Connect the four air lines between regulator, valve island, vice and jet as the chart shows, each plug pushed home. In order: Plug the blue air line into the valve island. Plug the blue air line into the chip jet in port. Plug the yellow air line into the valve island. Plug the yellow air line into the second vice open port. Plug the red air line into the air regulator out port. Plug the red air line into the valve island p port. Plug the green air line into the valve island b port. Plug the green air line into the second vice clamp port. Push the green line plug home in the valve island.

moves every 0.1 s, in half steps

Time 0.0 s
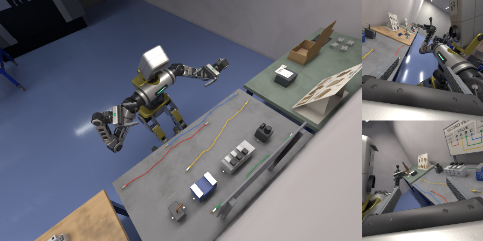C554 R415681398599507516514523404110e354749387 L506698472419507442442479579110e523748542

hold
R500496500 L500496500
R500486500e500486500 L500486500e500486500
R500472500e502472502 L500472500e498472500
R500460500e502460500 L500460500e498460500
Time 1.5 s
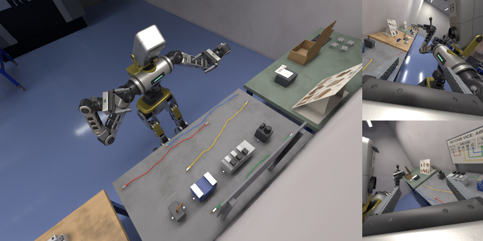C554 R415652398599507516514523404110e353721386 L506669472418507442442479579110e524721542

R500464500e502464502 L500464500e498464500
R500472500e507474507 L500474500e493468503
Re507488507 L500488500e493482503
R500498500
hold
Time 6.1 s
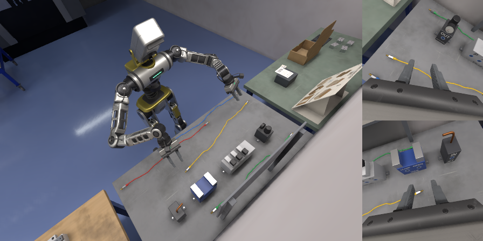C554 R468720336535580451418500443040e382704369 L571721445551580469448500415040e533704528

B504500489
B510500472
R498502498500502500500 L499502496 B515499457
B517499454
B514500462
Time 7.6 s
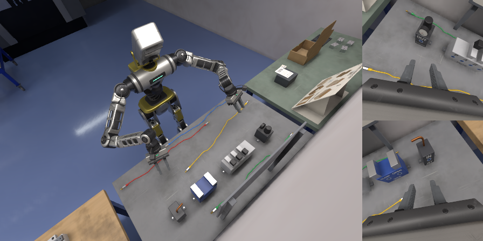C554 R450721327525580445409500459036e371705370 L569721420548580464440500420036e543704507

R496518536502516500500 L515518545500478502500
R494524546504520501500 L517524558500472502500
R493526552504524501500e504502499 L519526568500466502500
R493526556504526501500e503488492 L518526574502462502500
R491528555504526501500e506486491 L518528574502462502500
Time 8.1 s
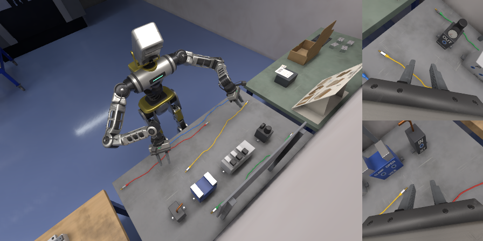C554 R448728341513582444402501479036e372706370 L574728438555581480467499406036e542704517

R492528558504526499500e512490492 L516528574500464502500
R492528560504526499500e515492492 L514528575499464504500
R492528560504524501500e522492491 L512528575501464504500
R492528560506524501500e526494492 L510530575502464502500
R494528562506526501500e532498493 L510528575502462502500
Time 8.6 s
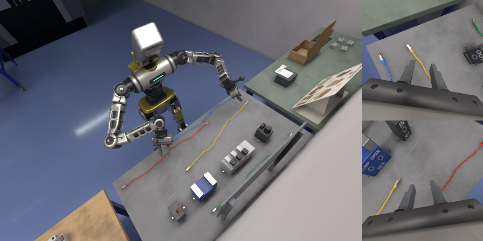C554 R446736357500584445400502503036e377704368 L578736459557582499501498400036e540701529

R494528562504526501500e534498493 L508526576500462502500
R494528562504526501500e536484488 L506528576500464502500
R493528564506526499500e541470485 L504528574502464502500
R493528564506526499500e547468486 L502528573501464504500
R493528564504526501500e549474488 L500530571499464504500
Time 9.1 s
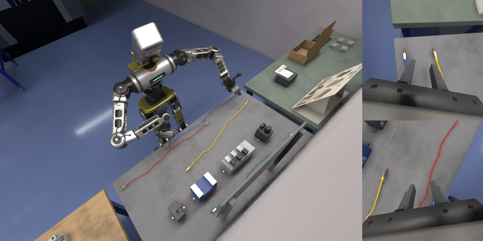C554 R444744375487586450404502528036e388699365 L579744480551584518536499407036e537695539

R492530561504524501500e549484496 L501530567500464502500
R495532556504524501500e544500503 L500532561502466502500
R497532544504522501500e533512508 L498532548502472502500
R497530532504518501500e523510506 L498530534500478502500
R497526518504512501500e514502502 L497524518500486502500
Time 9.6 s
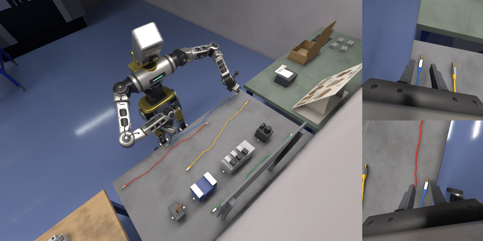C554 R443752387477587456411500546036e399698366 L579753493543585531560500420036e536691544

R499518506502506498500e506494499 L497516506500492502500
R500510502e502496500 L500508500500496500500
R500502500500502500500 L500504500
hold
hold
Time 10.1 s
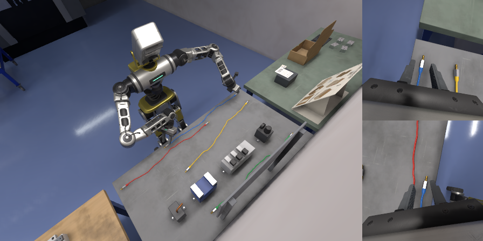C554 R443754387477587457412500548036e400698366 L579754493542585532562500421036e536693543

R500508500 L500508500
R500520500 L502518500
R500530500502498500500 L504530501502502500500
R500534500 L502536498
R498532498 L502532498
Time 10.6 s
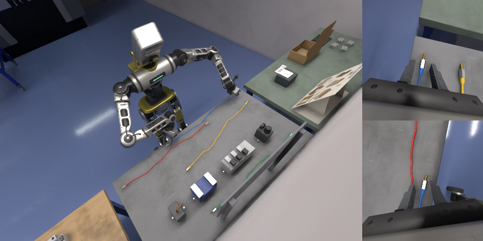C554 R443761387477588458412500547036e400700367 L579761493542585533561501421036e535697542

R500526500 L500526500
R500518500 L500518500
R500512500 L500512500
R500506500
hold
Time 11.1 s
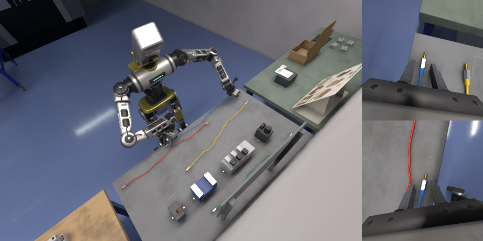C554 R443765387477588458412500547036e399702367 L579765493542585533561500421036e534700541

L500500500
R500500500500500500464 L500500500500500500464
hold
hold
hold
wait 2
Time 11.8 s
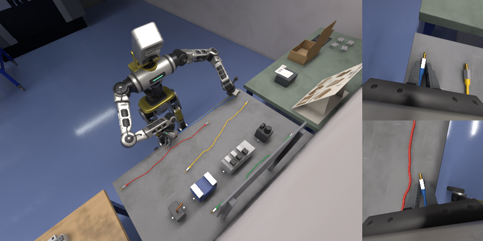C554 R443765387477588458412500547014e399702367 L579765493542585533561500421014e534700541

R500492500500498500500 L500490500500502500500
R500480500500496500500 L500478498500506500500
R500462500500494500500 L500462498500510500500
R502448502500490500500 L498450498500514500500
R504436501500486500500e511450484 L499436496500518500500
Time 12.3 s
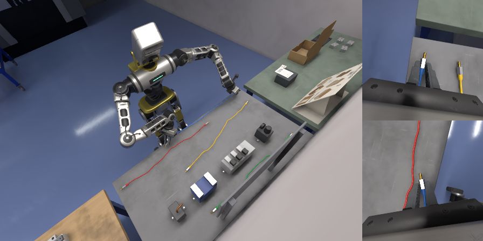C554 R443757388479588457410500543014e399699366 L579757493544585529555500416014e535692544

R504428499500486500500e516424478 L499428494500520500500
R506428491500486502500e512414480 L499428482500520500500
R510432479500484502500e503412484 L497432467500520502500
R512442462500484500500e486412488 L497440447500520502500
R515450448500486500500e473428489 L497450431500520500500
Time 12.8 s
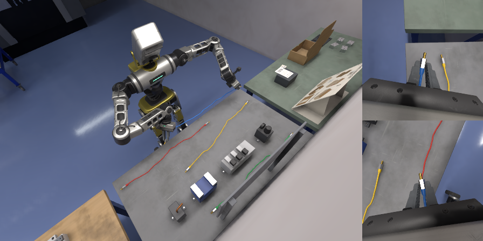C554 R445738383486588454404500529014e400676361 L578738485549585520537500407014e537683544

R517456436500486500500e462452496 L494460416500520498500
R518464426500484500500e456466497 L492466403500522498500e521562424
R517470424500482500500 L487470396500524500500e528526419
R515474423500482500500 L483472396500524500500e530504420
R512480425498482500500 L481480397500524500500e526500419
